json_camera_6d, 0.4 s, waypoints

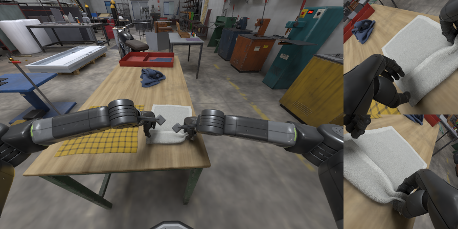R 78 98 552, -4 73 68, -20 -68 71, 9, tips 15 33 124, 21 58 126, 4 56 126, -13 51 122, -28 53 110. L -97 74 527, 3 73 68, -18 67 -72, 36, tips 15 -21 125, 21 -72 125, 4 -72 125, -12 -73 122, -28 -75 110. Base. Camera 1268, 0 -74 -67
{"right": {"position": [0.078, 0.098, 0.552], "rotation": [-0.980, 0.108, -0.168, -0.197, -0.675, 0.711], "gripper": 0.009, "thumb": [0.015, 0.033, 0.124], "index": [0.021, 0.058, 0.126], "middle": [0.004, 0.056, 0.126], "ring": [-0.013, 0.051, 0.122], "little": [-0.028, 0.053, 0.110]}, "left": {"position": [-0.097, 0.074, 0.527], "rotation": [0.982, 0.103, -0.155, -0.184, 0.674, -0.715], "gripper": 0.036, "thumb": [0.015, -0.021, 0.125], "index": [0.021, -0.072, 0.125], "middle": [0.004, -0.072, 0.125], "ring": [-0.012, -0.073, 0.122], "little": [-0.028, -0.075, 0.110]}, "base": [0.000, 0.000, 0.000]}

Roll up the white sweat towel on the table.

{"right": {"position": [0.077, 0.096, 0.549], "rotation": [-0.980, 0.111, -0.166, -0.197, -0.690, 0.697], "gripper": 0.056, "thumb": [0.015, 0.011, 0.124], "index": [0.021, 0.083, 0.125], "middle": [0.004, 0.082, 0.125], "ring": [-0.013, 0.084, 0.122], "little": [-0.028, 0.085, 0.109]}, "left": {"position": [-0.097, 0.075, 0.526], "rotation": [0.982, 0.107, -0.153, -0.184, 0.689, -0.701], "gripper": 0.044, "thumb": [0.015, -0.018, 0.125], "index": [0.021, -0.076, 0.125], "middle": [0.004, -0.076, 0.125], "ring": [-0.012, -0.077, 0.122], "little": [-0.027, -0.078, 0.109]}, "base": [0.000, 0.000, 0.000]}
